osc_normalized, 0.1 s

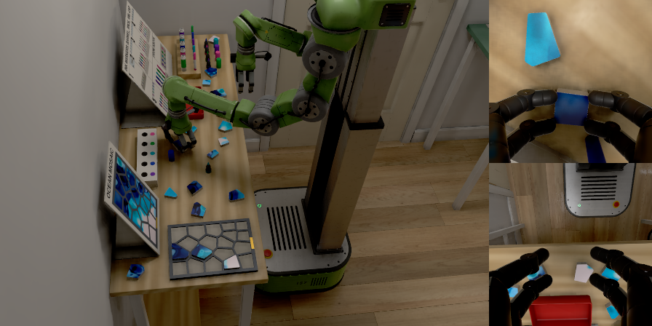R 236 -190 121, 0 0 -100, 0 100 0, 48, tips 18 -32 147, 18 32 147, -18 32 147, -18 -31 147. L 480 -11 11, 0 0 -100, -58 82 0, 31, tips 18 25 130, 18 -21 130, -18 -24 130, -18 24 130. Base. Camera 443 1218 1302, -10 -65 -75, -99 11 4

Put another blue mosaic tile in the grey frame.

[0.000, 0.000, 0.000, 0.000, 0.000, 0.000, 0.24, 0.000, 0.000, 0.000, 0.000, 0.000, 0.000, 0.000, 0.000, 0.000, 0.000, 0.000, 0.000, -0.001, 0.016, 0.084, 0.000, 0.000, 0.042, 0.74, 0.000, 0.000, 0.000, 0.000, 0.000, 0.000, 0.000, 0.000, 0.000, 0.000, 0.000, 0.000, 0.000, 0.000, 0.000]
